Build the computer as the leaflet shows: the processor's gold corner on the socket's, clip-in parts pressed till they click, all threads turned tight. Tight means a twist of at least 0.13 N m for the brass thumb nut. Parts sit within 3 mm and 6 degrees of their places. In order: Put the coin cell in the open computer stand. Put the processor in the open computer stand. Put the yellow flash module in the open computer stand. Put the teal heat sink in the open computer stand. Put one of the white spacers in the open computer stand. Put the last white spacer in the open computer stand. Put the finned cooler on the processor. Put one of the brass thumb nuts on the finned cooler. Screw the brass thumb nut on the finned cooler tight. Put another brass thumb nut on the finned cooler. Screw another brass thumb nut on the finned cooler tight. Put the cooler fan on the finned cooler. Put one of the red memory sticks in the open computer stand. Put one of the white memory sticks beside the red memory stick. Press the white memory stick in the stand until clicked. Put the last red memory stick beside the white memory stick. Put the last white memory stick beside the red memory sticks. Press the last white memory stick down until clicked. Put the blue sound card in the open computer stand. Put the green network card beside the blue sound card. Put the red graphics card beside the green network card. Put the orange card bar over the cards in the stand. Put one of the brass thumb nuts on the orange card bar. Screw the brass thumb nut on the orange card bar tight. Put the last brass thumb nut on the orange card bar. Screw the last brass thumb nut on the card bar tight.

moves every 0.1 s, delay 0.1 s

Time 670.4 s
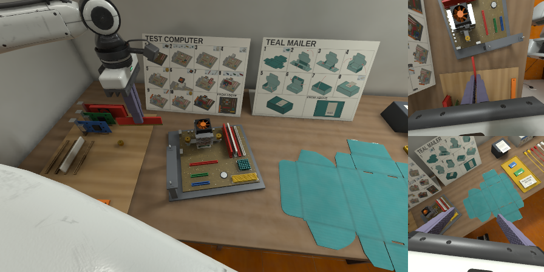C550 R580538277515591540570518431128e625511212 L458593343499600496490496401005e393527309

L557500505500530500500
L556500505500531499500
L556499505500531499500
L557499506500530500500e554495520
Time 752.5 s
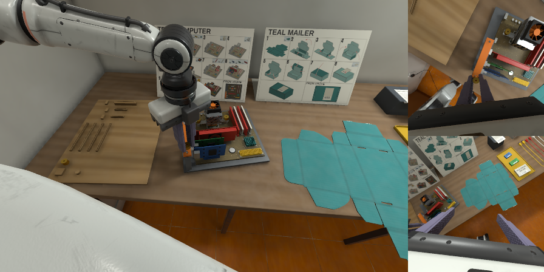C550 R580538277515591540570518431128e625511212 L488600322500600500579500561018e414518320

L500500500500499500500
L499503500
L498507500
L498509499
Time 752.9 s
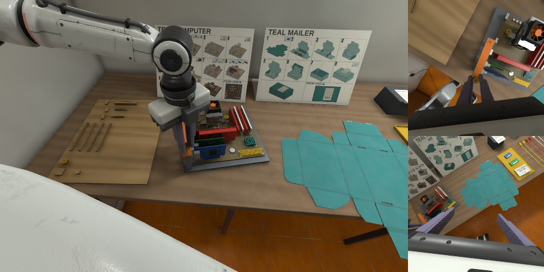C550 R580538277515591540570519431128e625511212 L487602322500600500579500562018e414519320

L499508499
L500507500
L500506500
L500504500
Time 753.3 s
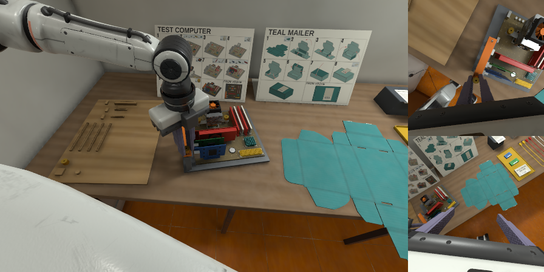C550 R580538277515591540570519431128e625511212 L487605322500600500579500562018e414521320

L500502500500500500504
hold
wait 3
L500503500500523500500
L500503500500546500500
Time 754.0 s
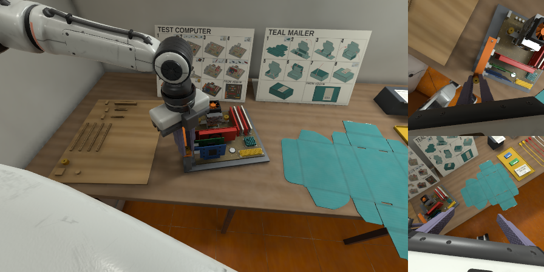C550 R580538277515591540570519431128e625511212 L487605322500600500586500551018e414521321

L500503500500555500500e500501500
L500503500500556500500
L500503500500556500500
L500503500500557500500e501503501
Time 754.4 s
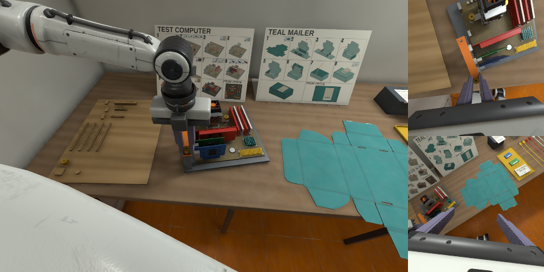C550 R580538277515591540570519431128e625511212 L488605323500600500598500482018e414521321

L499503500500557500500
L499503500500557500500
L499503500500556500500e500502500
L499503500501556500500
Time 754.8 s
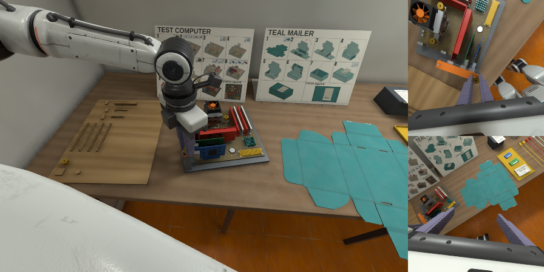C550 R580538277515591540570519431128e625511212 L488605322500600500543499410018e414523321

L498503500501557500500
L498503500500557500500e499502500
L498503500500557501500
L498503501501557501500
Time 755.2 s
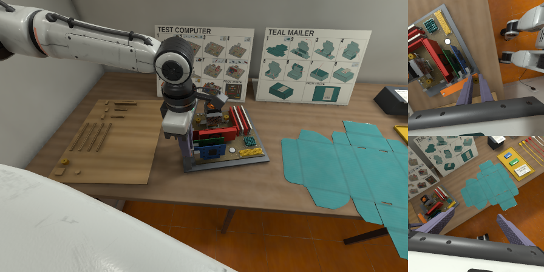C550 R580538277515591540570519431128e625511212 L488605322500600500461500408018e414523321

L498503501501556500500e500503500
L498503501501556500500
L498503502501557500500
L498503502501557500500e501502500
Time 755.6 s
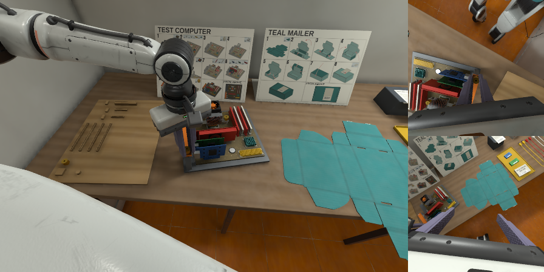C550 R580538277515591540570519431128e625511212 L488605321500600499406500467018e413525321

L498503502501556500500
L498503502501556500500
L498503502501557500500e501502500
L499503502501557500500
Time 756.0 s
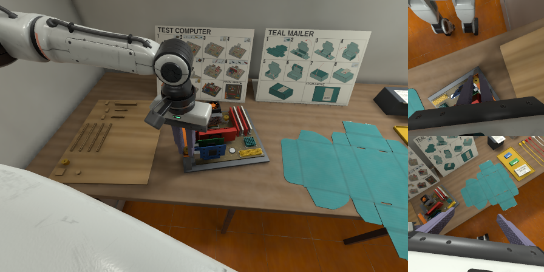C550 R580539277515591540570519431128e625511212 L487606321500600500412500548018e413526321

L499503502501557500500
L499503502500553500500e501502500
L500503502500533500500
L500503502500512500500
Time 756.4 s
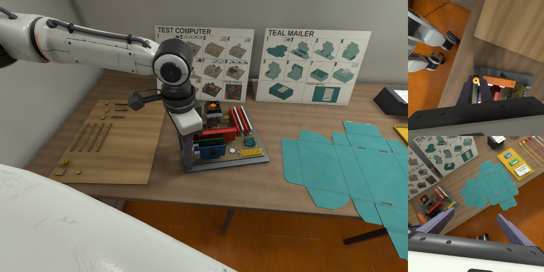C550 R580539277515591540570519431128e625511212 L487605322500600500461500592018e413526321

hold
hold
L500503501500500500510
hold
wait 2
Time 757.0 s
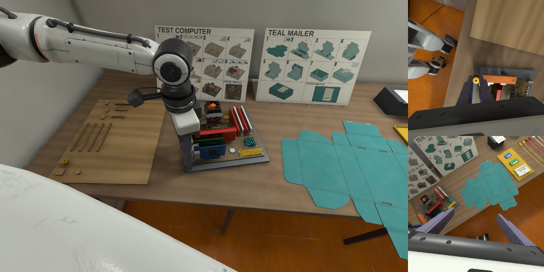C550 R580538277515591540570519431128e625511212 L487605322500600500466500594019e413526321

hold
hold
L500499500501496500500
L500500500501477500500
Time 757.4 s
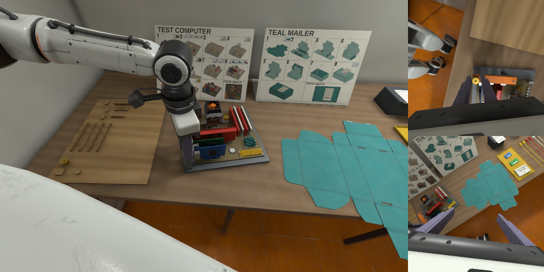C550 R580538277515591540570519431128e625511212 L487606322500600500465500594028e413526321

L500500500500457500500e502498500
L500500500499447500500
L501500500500445500500
L501500500500445500500e501497500
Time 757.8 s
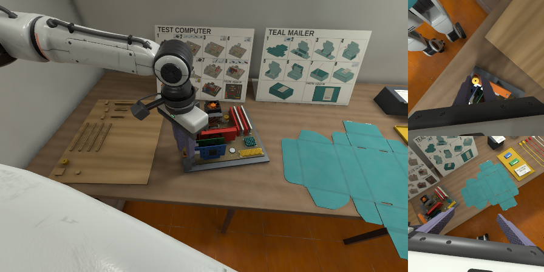C550 R580538277515591540570519431128e625511212 L487606322500600500416500555028e413526321

L501500499500446500500
L501500500500445500500
L501500500500445500500e500496500
L500500500500445500500
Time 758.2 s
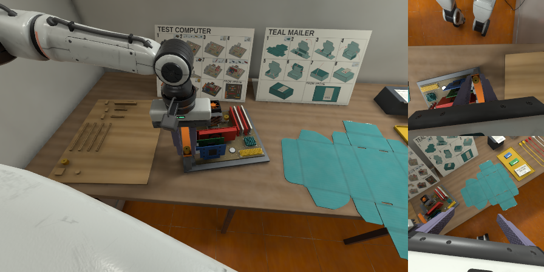C550 R580538277515591540570519431128e625511212 L488606322500600500403500476028e414524321

L501500500500445500500
L500500500500445500500
L500500501500445500500e501497500
L500500501500445500500
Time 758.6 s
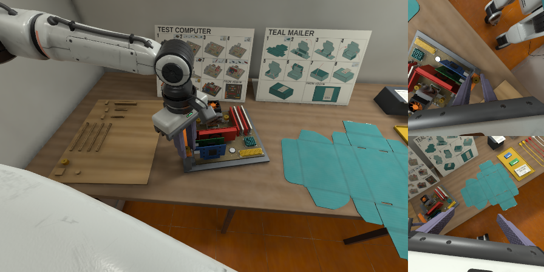C550 R580538277515591540570519431128e625511212 L488606322500600500452500412028e414524321

L501500501500445500500
L500500500500445500500e501498500
L500500500500445500500
L500500501500445500500
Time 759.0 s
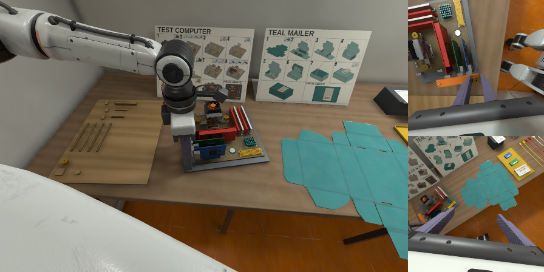C550 R580538277515591540570519431128e625511212 L488606322500600500532500405028e414523321

L499500501500445500500e499496499
L499500500500445500500
L500500500500446499500
L500500500500446499500e498497499
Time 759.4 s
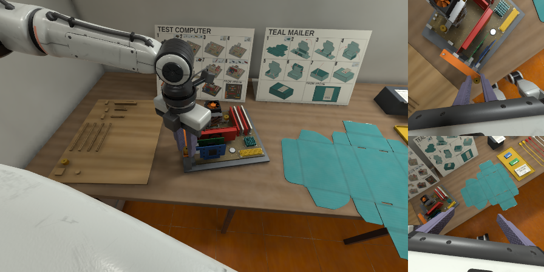C550 R580538277515591540570519431128e625511212 L488606322500600500587501450028e414522321

L499500500500445500500
L499500500500445500500
L499501500499445500500
L499500500499445499500e500497499
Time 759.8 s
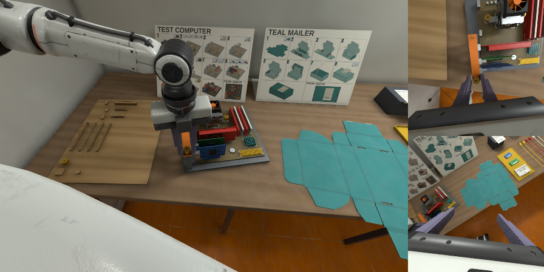C550 R580538277515591540570519431128e625511212 L487606322500600501596500529028e414522321

L500500500500447500500
L500500499500460500500
L500500499500475500494
L500500500500488500500
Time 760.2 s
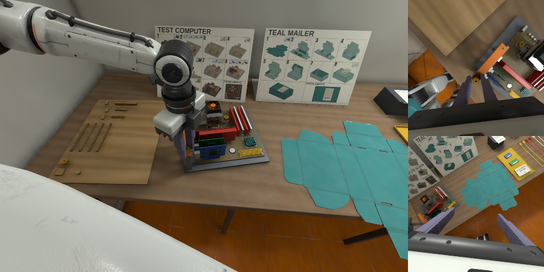C550 R580538277515591540570519431128e625511212 L487606322500600500552500586028e414521321

hold
L500500500
L500500500500500500494
hold
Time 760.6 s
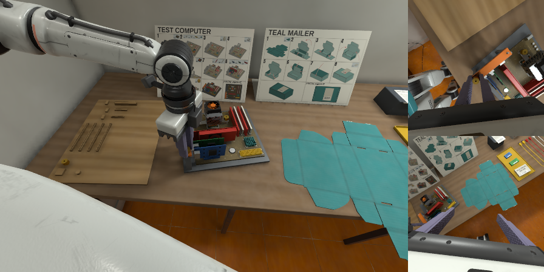C550 R580538277515591540570519431128e625511212 L487606322500600500542500591022e414521321

L500500501500500500494
hold
L500500501501504500500
L500500501500524500500
L500500501500545500500e500501500
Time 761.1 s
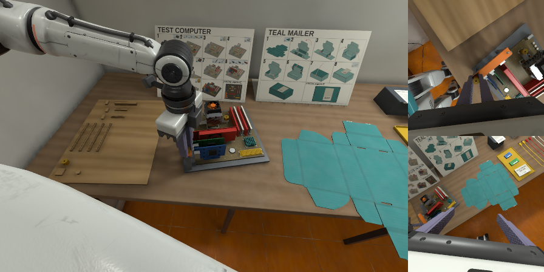C550 R580538277515591540570519431128e625511212 L487606322500600500544500590018e414521321

L500500501500554500500
L500500501500556500500e500500500
L500500501500556500500
L500500501500556500500
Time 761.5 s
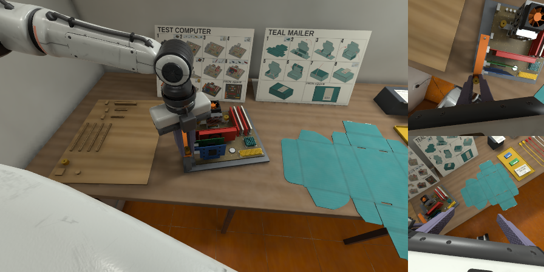C550 R580538277515591540570519431128e625511212 L487606322500600500596500527018e414522321

L500500500500557500500e499501500
L500500500500557500500
L500500500500556500500
L499500500500556500500e500502500
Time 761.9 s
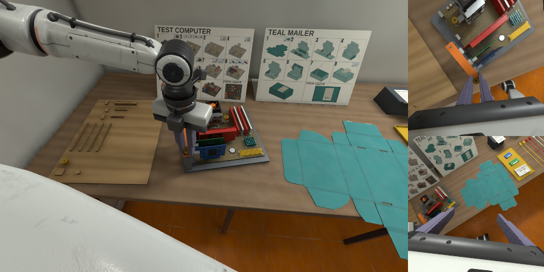C550 R580538277515591540570519431128e625511212 L488606322500600500584500445018e414523321

L499500500500557500500
L499500500500557500500
L499500500500556500500e500500500
L498500500500556500500
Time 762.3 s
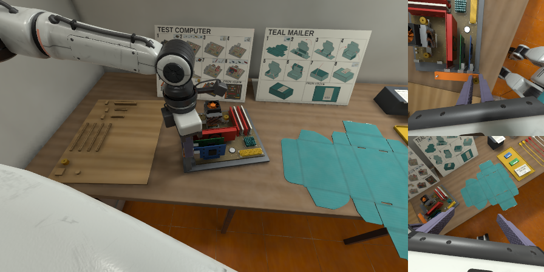C550 R580538277515591540570519431128e625511212 L488606322500600500515500401018e414524321

L498500500500557500500
L498499501500557500500e497500499
L498499501500556500500
L498499501501556500500
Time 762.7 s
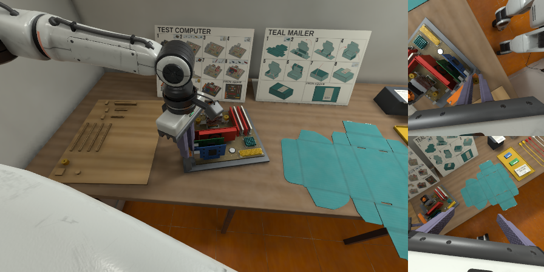C550 R580538277515591540570519431128e625511212 L488606322500600500444500417018e414524321

L498499501501556500500e498500499
L498499502501556500500
L498499502501557500500
L498499502501557500500e500501500
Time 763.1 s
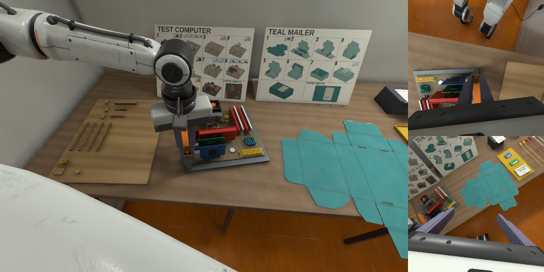C550 R580538277515591540570519431128e625511212 L488606321500600499400500497018e413525321

L499499502501556500500
L499499502501556500500
L499499502500556500500e497499499
L499499502500553500500
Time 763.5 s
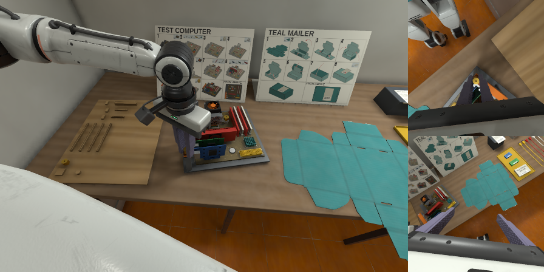C550 R580538277515591540570519431128e625511212 L487606321500600500432500573018e413526321

L499499502500533500500
L500499502500512499500
hold
hold
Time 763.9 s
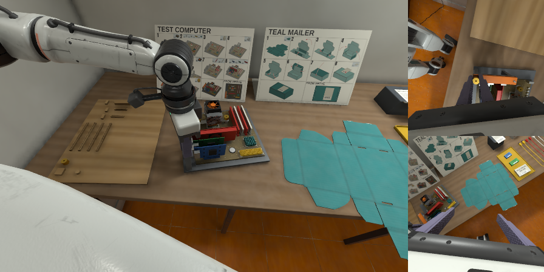C550 R580538277515591540570519431128e625511212 L487606322500600500466500594018e413526321

L500499501501499500510
hold
hold
hold
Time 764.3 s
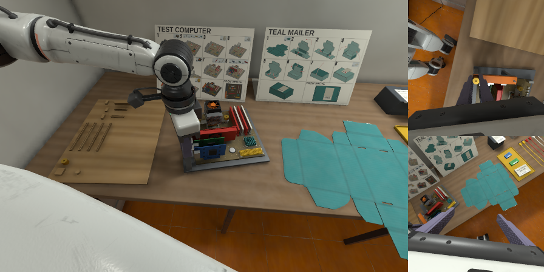C550 R580538277515591540570519431128e625511212 L487606322500600500466500594022e413526321

hold
hold
L500500500500496500500
L500500500500477500500
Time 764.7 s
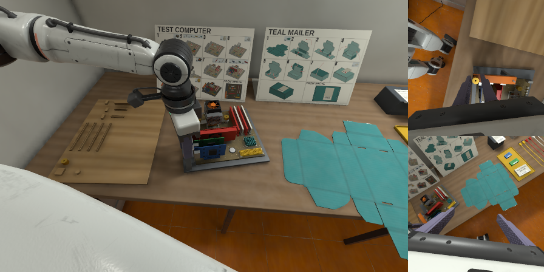C550 R580538277515591540570519431128e625511212 L487606322500600500464500593028e413526321

L500500500499457500500e500497500
L501500499500447500500
L501500499500445500500
L500501499500445500500e500499500
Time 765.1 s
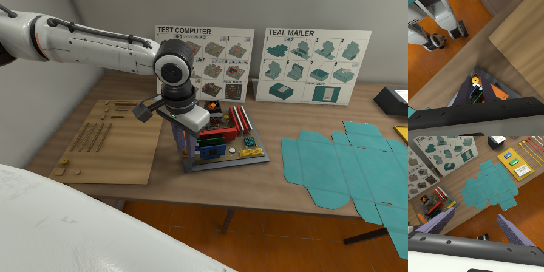C550 R580538277515591540570519431128e625511212 L487606322500600500416500555028e413525321

L500500500500445500500
L501500500500445500500
L501500500500445500500e501497500
L501500500500445500500
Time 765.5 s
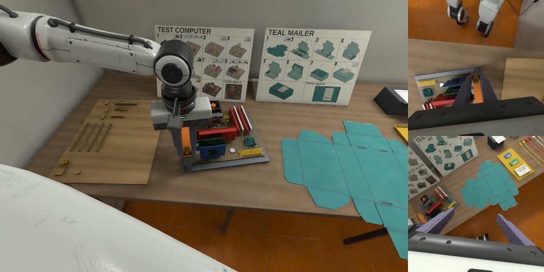C550 R580538277515591540570519431128e625511212 L487606322500600500406500466028e414525321

L501500500500445500500
L500500500500445500500e501498500
L500500501500445500500
L501500501500446500500
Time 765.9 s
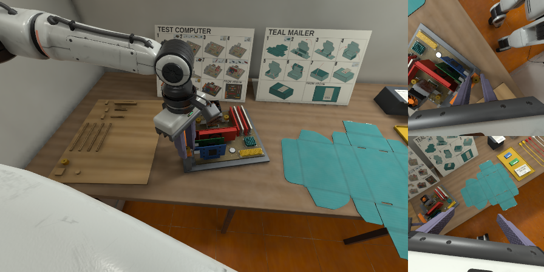C550 R580538277515591540570519431128e625511212 L488606322500600500462500408028e414524321

L500500501500445500500e501497500
L500500500500445500500
L500500500500445500500
L500500501500445500500e500499500
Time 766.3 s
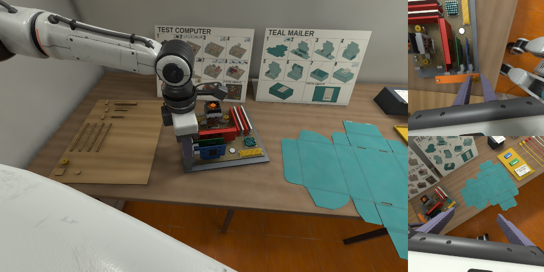C550 R580538277515591540570519431128e625511212 L488606322500600500532500405028e414523321

L499500501500445500500
L499500500500445500500e499496499
L499500500500445500500
L500500500500445500500
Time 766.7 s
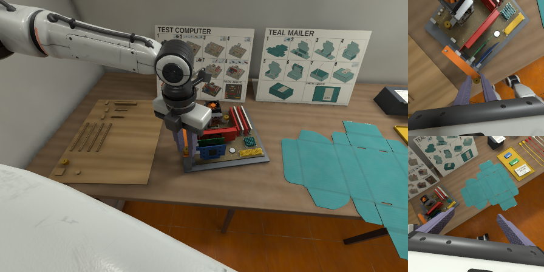C550 R580538277515591540570519431128e625511212 L487606322500600500595500469028e414522321

L500500500500445499500e499497499
L499500500500445499500
L499499500500445500500
L499500500500445500500e502498500
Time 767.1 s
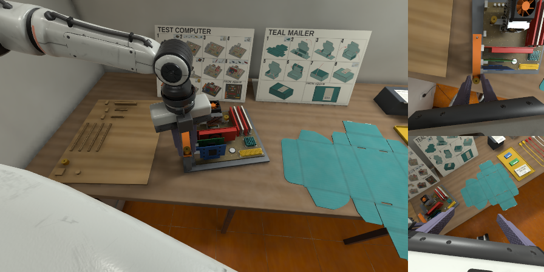C550 R580538277515591540570519431128e625511212 L487606322500600500587500549028e414522321

L500500500500448500500
L500500499500461500500
L500500499500475500494
L500500500500488500500
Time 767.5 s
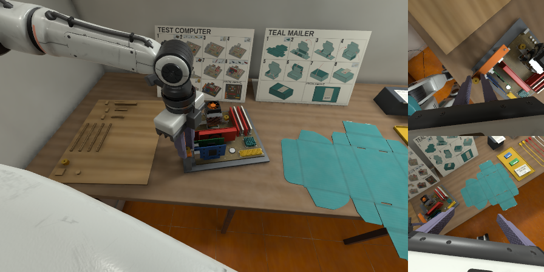C550 R580539277515591540570519431128e625511212 L487606322500600500545500589028e414521321

hold
L500500500500500500494
hold
L500500501500500499494
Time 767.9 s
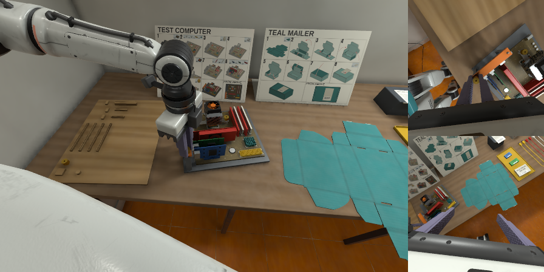C550 R580539277515591540570519431128e625511212 L487606322500600500542500591018e414521321

hold
L500500501500500500500
L500500501500504500500
L500500501500523500500e502499500
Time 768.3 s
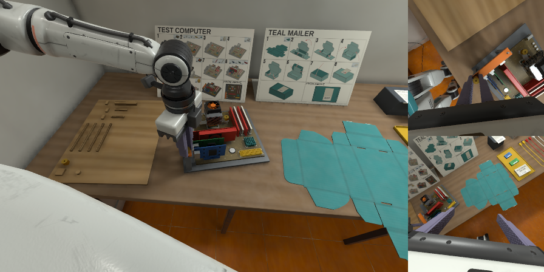C550 R580538277515591540570519431128e625511212 L487606322500600500544500590018e414522321

L500500501500545500500
L500500501500555500500e501500500
L500500501500556500500
L500500501500556500500
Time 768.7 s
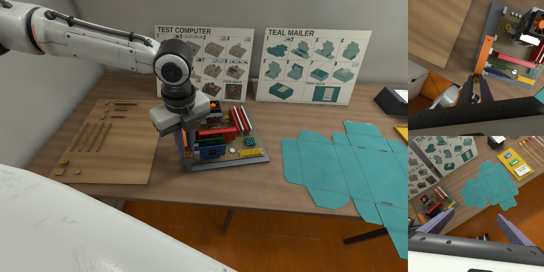C550 R580538277515591540570519431128e625511212 L487606322500600500593500536018e414522321

L500500501500556500500e499500500
L500500500501556500500
L500500500501557500500
L500500500500557500500
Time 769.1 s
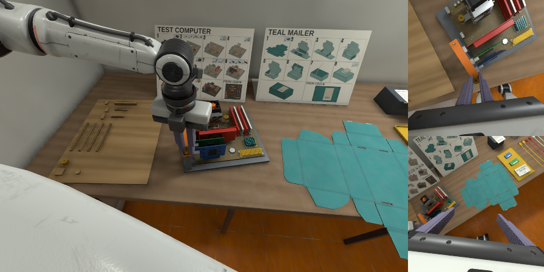C550 R580538277515591540570519431128e625511212 L488606322500600500589500455018e414522321

L499500500500556500500e500501500
L499500500500556500500
L499500500500557500500
L499500500500557500500e500501500
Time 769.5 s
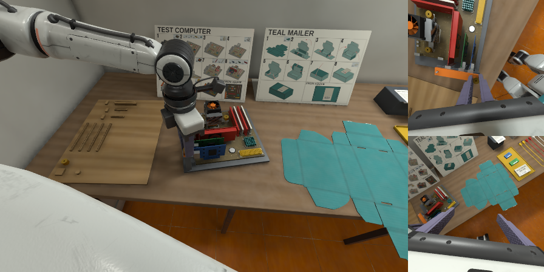C550 R580538277515591540570519431128e625511212 L488606322500600500525500403018e414524321

L498500500501556500500
L498500501501556500500
L498500501500556500500e500501500
L498500501501557500500
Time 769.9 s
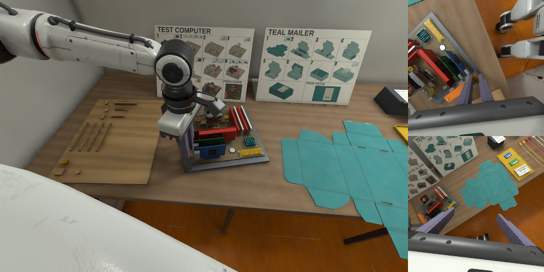C550 R580538277515591540570519431128e625511212 L488606322500600500453500412018e414524321

L498500501501557500500
L498500501501556500500e498500499
L498500502501556500500
L498500502501556500500
